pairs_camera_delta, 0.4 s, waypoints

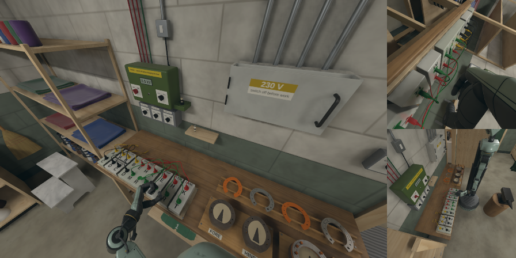R -185 330 712, 79 -20 58, -59 -51 63, 11, tips 22 35 129, 24 77 131, 8 53 89, -13 49 80. Base. Head -62 38. Camera 839, 0 -79 -62

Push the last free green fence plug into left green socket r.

position x=-42 y=-37 z=+15 rotation rx=-5.1 ry=-3.9 rz=+21.9 grip=-1 thumb thumb_x=+0 thumb_y=+0 thumb_z=+0 index index_x=+0 index_y=+0 index_z=+0 middle middle_x=+0 middle_y=+0 middle_z=+0 ring ring_x=+0 ring_y=+0 ring_z=+0 | base forward=+0 left=+0 turn_left=+0.0
